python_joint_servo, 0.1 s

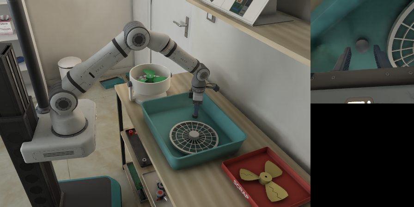R joints -7 48 82 0 50 -156, 688 81 52, 1 0 -100, -28 -96 0, 48. Torso joints 454. Base. Camera 293 -967 866, 14 80 -58, 99 -16 2
arm.servo_j([-0.129, 0.841, 1.424, -0.005, 0.870, -2.725])
arm.gripper.move(0.048)
torso.move(0.454)
base.move(0.000, 0.000, 0.000)

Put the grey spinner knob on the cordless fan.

arm.servo_j([-0.129, 0.874, 1.426, -0.006, 0.835, -2.724])
